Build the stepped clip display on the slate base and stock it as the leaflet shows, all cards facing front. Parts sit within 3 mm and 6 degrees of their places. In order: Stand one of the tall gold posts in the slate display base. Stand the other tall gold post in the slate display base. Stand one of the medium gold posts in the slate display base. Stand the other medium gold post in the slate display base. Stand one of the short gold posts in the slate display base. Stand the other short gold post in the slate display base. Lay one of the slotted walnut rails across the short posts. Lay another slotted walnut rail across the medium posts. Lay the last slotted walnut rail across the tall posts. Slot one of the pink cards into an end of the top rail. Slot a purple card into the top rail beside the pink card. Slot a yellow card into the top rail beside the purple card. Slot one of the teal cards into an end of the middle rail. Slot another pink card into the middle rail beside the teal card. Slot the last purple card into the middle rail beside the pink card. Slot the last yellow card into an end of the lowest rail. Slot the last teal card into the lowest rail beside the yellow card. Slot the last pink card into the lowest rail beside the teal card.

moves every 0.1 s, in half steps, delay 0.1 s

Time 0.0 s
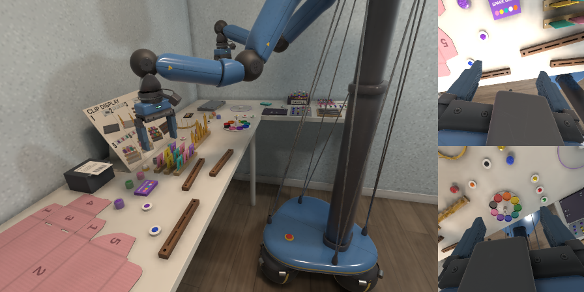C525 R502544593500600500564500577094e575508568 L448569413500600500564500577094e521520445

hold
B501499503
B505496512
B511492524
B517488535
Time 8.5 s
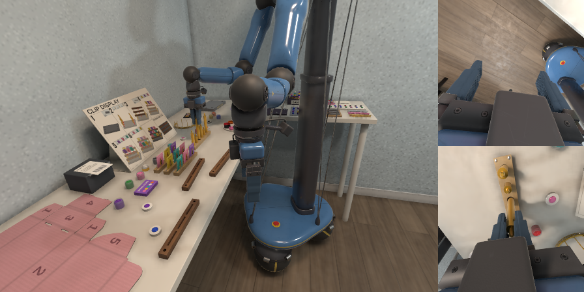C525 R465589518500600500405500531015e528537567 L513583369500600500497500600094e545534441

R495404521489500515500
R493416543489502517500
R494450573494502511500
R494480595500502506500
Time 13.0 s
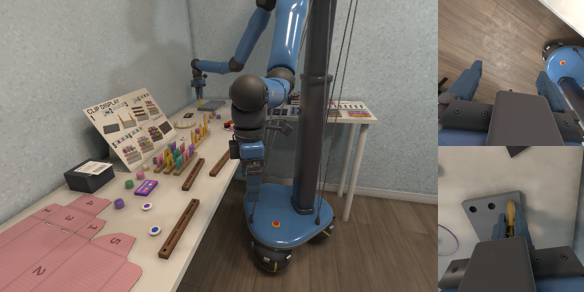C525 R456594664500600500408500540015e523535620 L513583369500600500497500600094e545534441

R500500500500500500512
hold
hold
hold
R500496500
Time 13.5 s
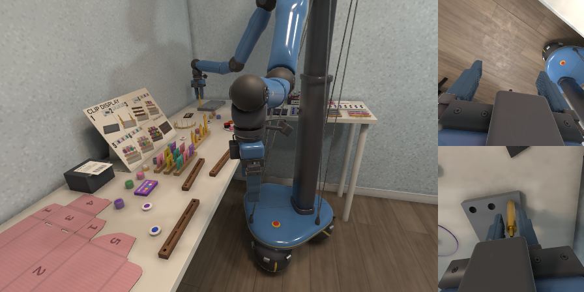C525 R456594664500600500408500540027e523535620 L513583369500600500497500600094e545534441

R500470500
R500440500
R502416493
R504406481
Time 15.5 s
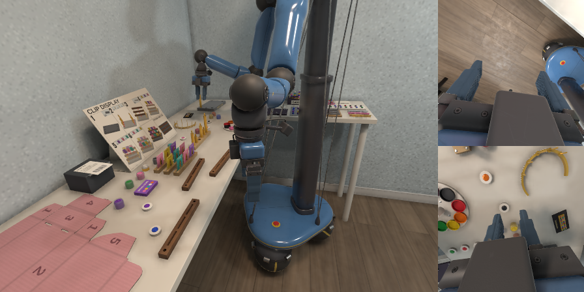C525 R467577580490599499406491534030e546547592 L513583369500600500497500600094e545534441

R515508394498498494500
R515508394498498490500
R513508396499496492500
R513510401
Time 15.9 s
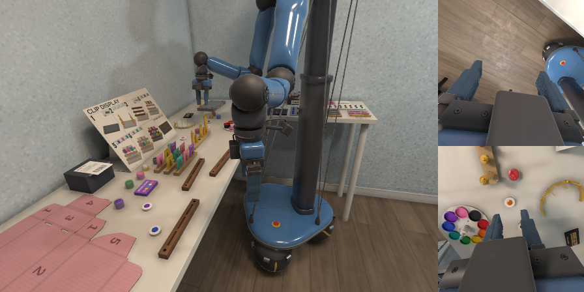C525 R470579557494600498406495533033e544546587 L513583369500600500497500600094e545534441

R512514425500498494500
R508516454503500490500
R505510479502500493500
hold
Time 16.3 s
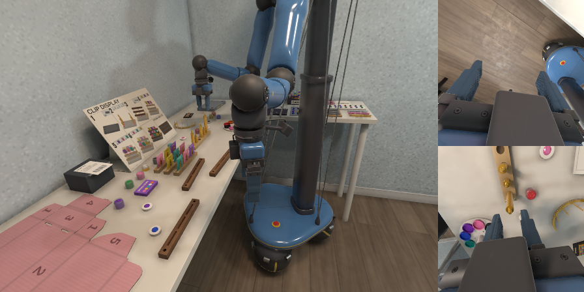C525 R473582542499600500405499532033e540545581 L513583369500600500497500600094e545534441

R500500500
R500500500500500500500
R500502500
R500516500
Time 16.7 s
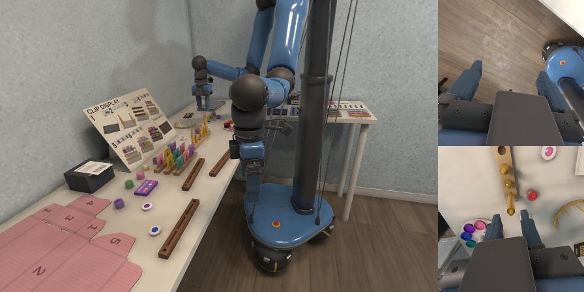C525 R473582542500600500405500532033e540545581 L513583369500600500497500600094e545534441

R501536502500500500496
R501544502
R500544500500500500494
R500540500
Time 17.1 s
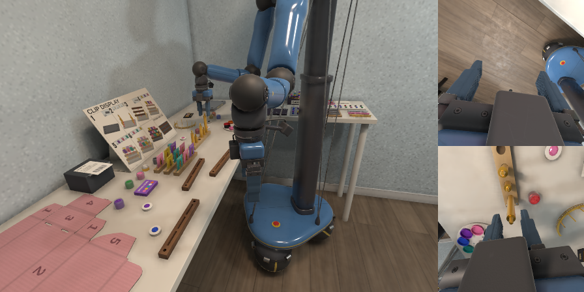C525 R473590542500600500405500532032e541545581 L513583369500600500497500600094e545534441

R500534500
R500520500
hold
hold
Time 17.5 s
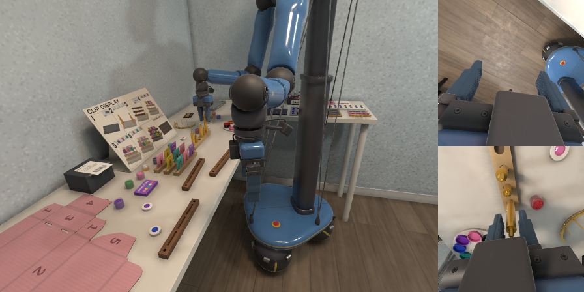C525 R473596542500600500405500532027e542545582 L513583369500600500497500600094e545534441

R501498502500500500480
hold
R500500500
hold
hold
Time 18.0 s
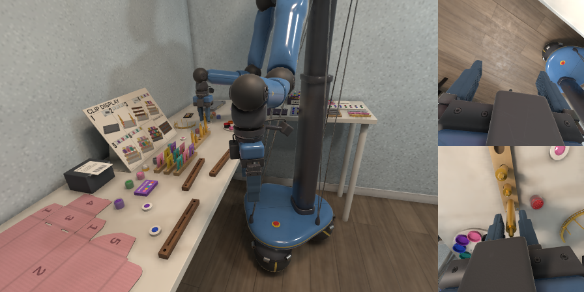C525 R473596542500600500405500532022e542545582 L513583369500600500497500600094e545534441

hold
hold
hold
R500466500499500503500
R499432503498500505500
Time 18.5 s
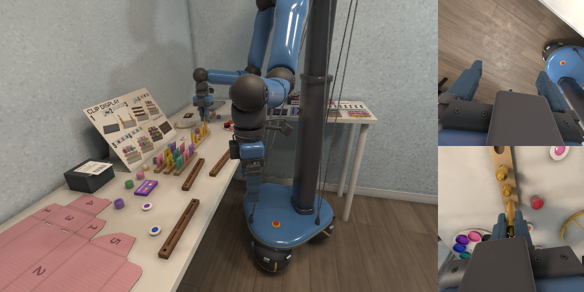C525 R473596542500600500405500532015e542545582 L513583369500600500497500600094e545534441

R497412514494500511500
R496406529489500517500
R496420557491500521500
R497438581494502524500
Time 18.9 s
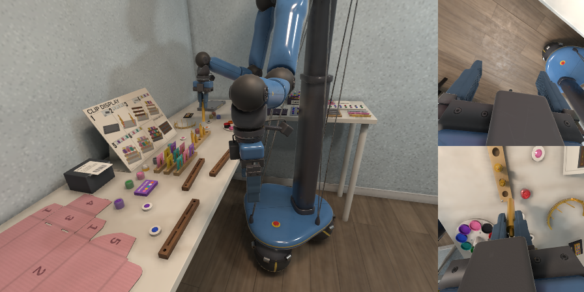C525 R472576547489599494406492532015e544546584 L513583369500600500497500600094e545534441

R496454596497502520500
R497466604501502515500
R498476606505502509500
R501482607508504505500
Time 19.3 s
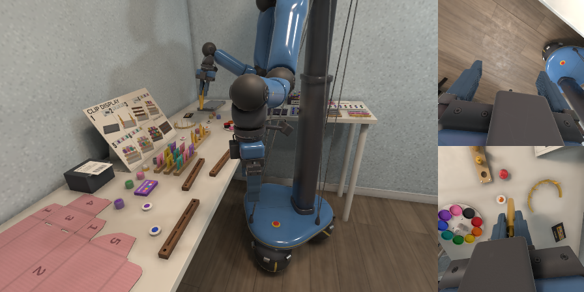C525 R471567568476597493408480533015e552548591 L513583369500600500497500600094e545534441

R501490609510504503500
R502496611509504501500
R501500613511502500500
R501500613511502500500
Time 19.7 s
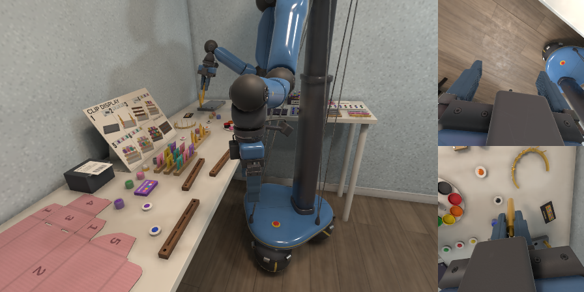C525 R471565592474597499409476534015e555548593 L513583369500600500497500600094e545534441

R503502613510504498500
R503502613510504498500
R502500611510504498500
R502500611509502496500
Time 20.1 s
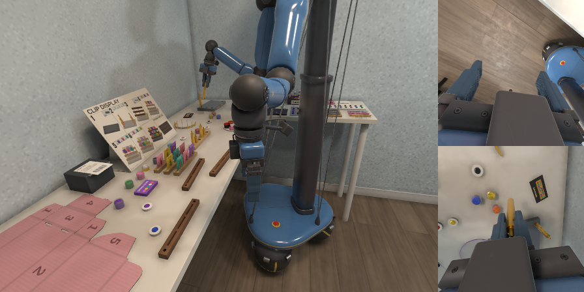C525 R472565616475597506410474534015e554548596 L513583369500600500497500600094e545534441

R501500613507502497500
R501500613507504497500
R503500613507504497500
R503500613507502495500
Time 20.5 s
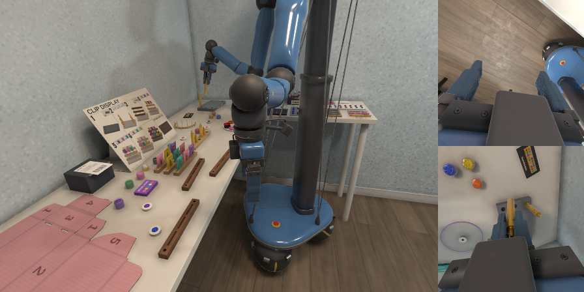C525 R472565641477597511410475535015e548547601 L513583369500600500497500600094e545534441

R504502610503502492500
R505502607499502487500
R506506609497502486500
R505514607495502487500
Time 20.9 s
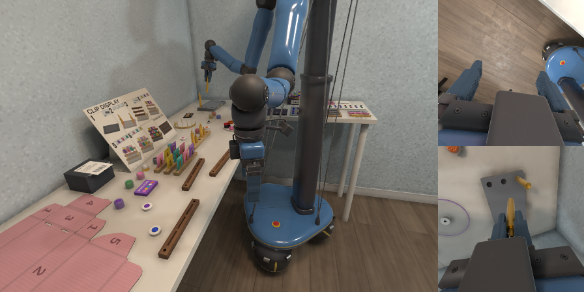C525 R473565665484598512409481536015e540544611 L513583369500600500497500600094e545534441

R506528603490502485500
R505540597487502484500
R505550590488502485500
R505558586491502488500
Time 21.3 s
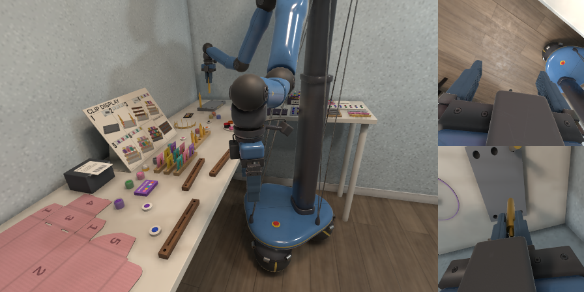C525 R474572687496600504408495538015e531536627 L513583369500600500497500600094e545534441

R505562584495502493500
R502560578
R502550559500502500500
R500538534
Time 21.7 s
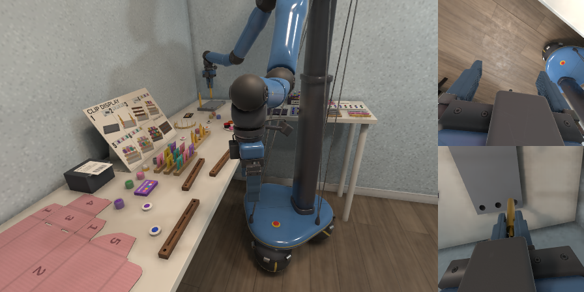C525 R475585704500600500408501540015e525526640 L513583369500600500497500600094e545534441

R501522515
hold
R500498500
hold
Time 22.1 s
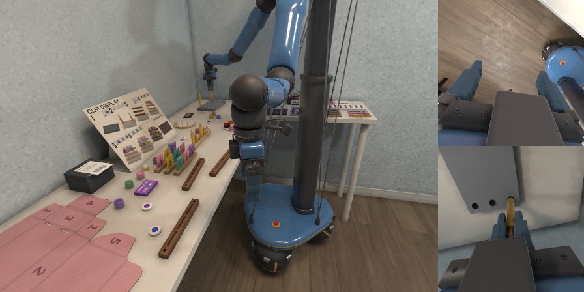C525 R475589707500600500408500540015e523522644 L513583369500600500497500600094e545534441

R498500501
R498504501
R500508500
R500510500
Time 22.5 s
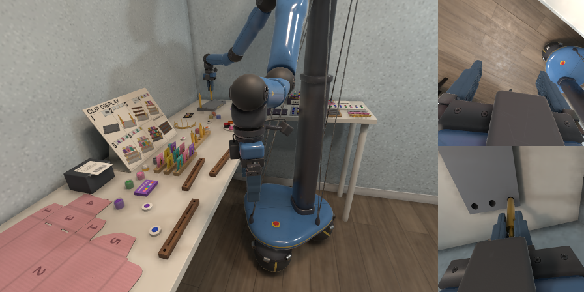C525 R475590707500600500408500540015e523522645 L513583369500600500497500600094e545534441

R500510500
R500510500
R500512500
R500512500
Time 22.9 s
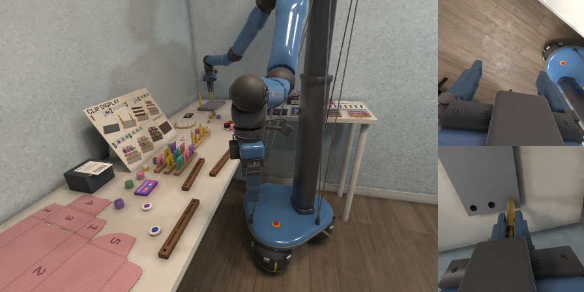C525 R475593707500600500408500540015e523522645 L513583369500600500497500600094e545534441

R500510500
hold
R500500500
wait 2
R500500500500500500512
